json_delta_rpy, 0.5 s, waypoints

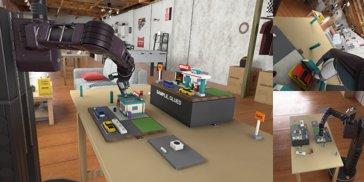R 429 -31 923, 25 7 -97, -26 97 0, 9, tips 13 24 105, 13 54 106, 5 37 63, -8 34 55, -18 33 50. Base. Camera 338 -983 1187, 16 96 -25, 99 -15 3

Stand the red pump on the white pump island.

{"arm": {"position": {"x": -4.7, "y": 16.7, "z": 3.0}, "thumb": {"thumb_x": 0.0, "thumb_y": 0.8, "thumb_z": -0.5}, "index": {"index_x": -0.5, "index_y": 0.6, "index_z": 0.3}, "middle": {"middle_x": -0.1, "middle_y": -0.1, "middle_z": 0.0}, "ring": {"ring_x": 0.0, "ring_y": 0.0, "ring_z": -0.2}, "little": {"little_x": 0.5, "little_y": 0.2, "little_z": -0.9}}}
